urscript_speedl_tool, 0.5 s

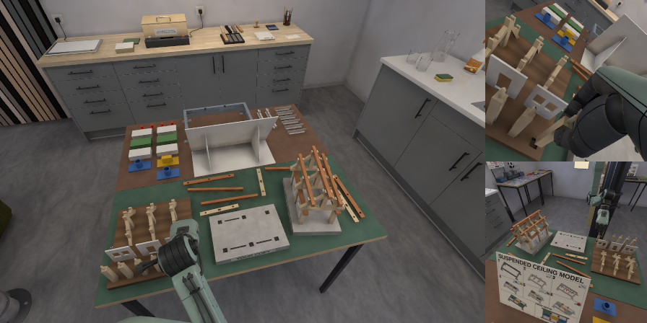R -189 752 343, -1 100 2, -18 -2 98, 1, tips 19 42 148, 21 71 150, 8 52 81, -14 49 72. Base. Head 44 45. Camera 863, 0 71 70, 100 0 0

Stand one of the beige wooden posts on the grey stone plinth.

speedl(in_tool([-0.173, 0.077, -0.044, 0.00, 0.00, 0.00]), a=5)
rq_move(255)
set_thumb([0.000, 0.000, 0.000])
set_index([0.000, 0.000, 0.000])
set_middle([0.000, 0.002, -0.008])
set_ring([0.000, 0.003, -0.008])
set_base([0.000, 0.000, 0.000])
set_head([0.00, 0.00])
